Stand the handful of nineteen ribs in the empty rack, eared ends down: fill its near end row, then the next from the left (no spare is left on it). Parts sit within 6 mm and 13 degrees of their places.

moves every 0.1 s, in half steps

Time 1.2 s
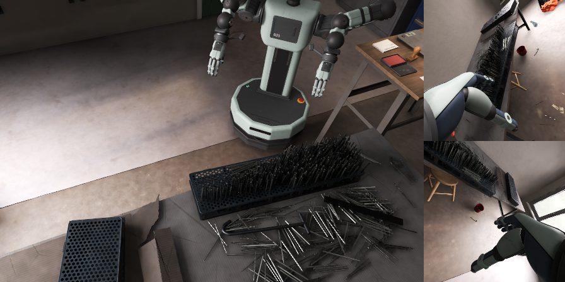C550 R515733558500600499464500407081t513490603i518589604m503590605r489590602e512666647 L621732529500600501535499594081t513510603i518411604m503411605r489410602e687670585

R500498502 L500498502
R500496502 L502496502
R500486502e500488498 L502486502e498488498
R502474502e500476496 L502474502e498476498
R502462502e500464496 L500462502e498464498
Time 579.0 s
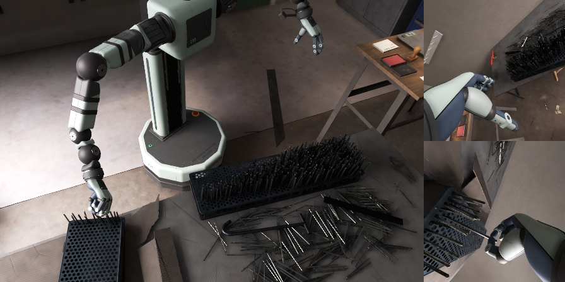C550 R414747380467558425589493455000t514532591i516545592m506536557r492535550e411666468 L600689538499600500426499568081t513510603i518411604m503411605r489410602e572627620

hold
R502496504500500502500
R502498504500500502500
R504500504498500502500
R502502504498500502500
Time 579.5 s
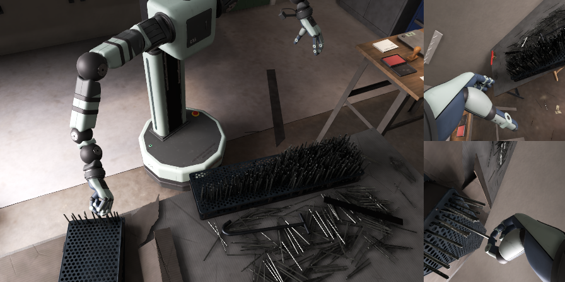C550 R415748381466556425589494455000t514532591i516545592m506536557r492535550e411666467 L600689538499600500426499568081t513510603i518411604m503411605r489410602e572627620

R502506504e492512501
R499510506e487510507
R499510506e490514503
R500508504
R500504502
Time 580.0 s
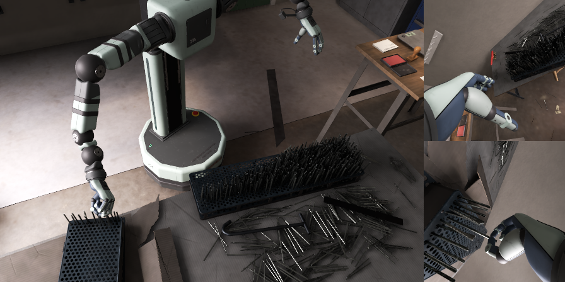C550 R415750381466556425589494455000t514532591i516545592m506536557r492535550e409668468 L600689538499600500426499568081t513510603i518411604m503411605r489410602e572627620

R500502504
hold
hold
R500498502
hold
hold
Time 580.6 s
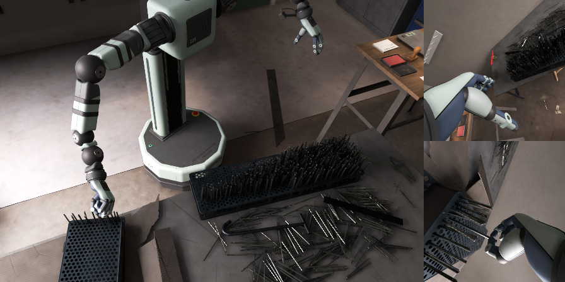C550 R415751381466556425589495455000t514532591i516545592m506536557r492535550e409669468 L600689538499600500426499568081t513510603i518411604m503411605r489410602e573627620

R502500504496500500500
R501504508492500501500
R501508512492500501500
R501508512490500501500
R503508510490500501500
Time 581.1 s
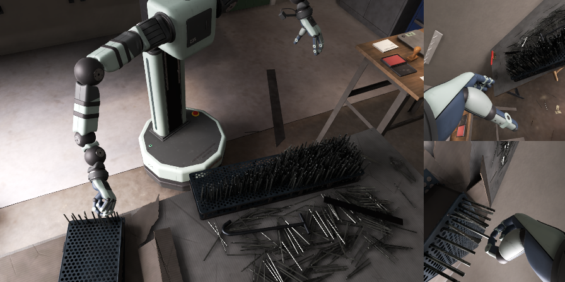C550 R415753383465551421589492455000t514532591i516545592m506536557r492535550e407672469 L600689538499600500426499568081t513510603i518411604m503411605r489410602e573627620

R501508510490500501500
R501506510492500501500
R499504508492500501500t501502499
Rt500501500i500499500
R500500504t500499500i500501500
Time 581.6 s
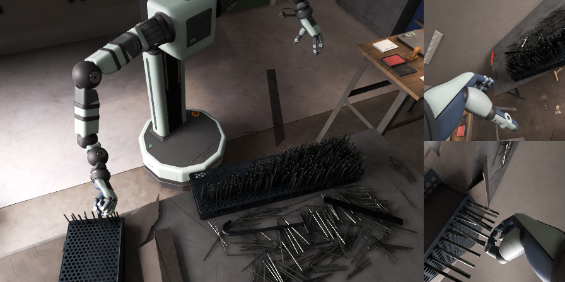C550 R415754384464546418589491456000t514532591i516545592m506536557r492535550e404677471 L600689538499600500426499568081t513510603i518411604m503411605r489410602e573627620

hold
Rt500498500i500502500
Rt500496500i499505500m500500502r500499502
Rt500493500i499508500r500499503
Rr500499504
